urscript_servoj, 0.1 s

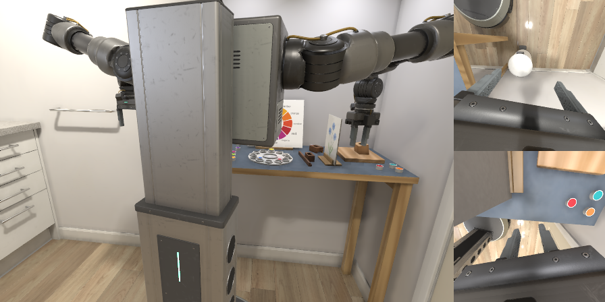R joints 116 60 -125 110 -74 8 -72, 454 -447 943, -1 1 -100, 48 -88 -1, 38. L joints -14 111 3 122 -69 11 127, 343 532 974, 0 0 -100, 0 100 0, 110. Torso joints 725. Base. Camera -554 -239 1170, 91 30 -28, 32 -95 0
servoj([2.0207, 1.0544, -2.1788, 1.9169, -1.2993, 0.1420, -1.2555]) # right
rq_move(167) # right
servoj([-0.2428, 1.9334, 0.0436, 2.1224, -1.2040, 0.1900, 2.2104]) # left
rq_move(0) # left
set_torso([0.725])
set_base([0.000, 0.000, 0.0000])

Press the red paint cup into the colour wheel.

servoj([1.9469, 1.0566, -2.2040, 1.7176, -1.2458, 0.1370, -1.4355]) # right
servoj([-0.2534, 1.9377, 0.0512, 2.1225, -1.1999, 0.1905, 2.2149]) # left
set_base([0.000, 0.000, -0.0002])
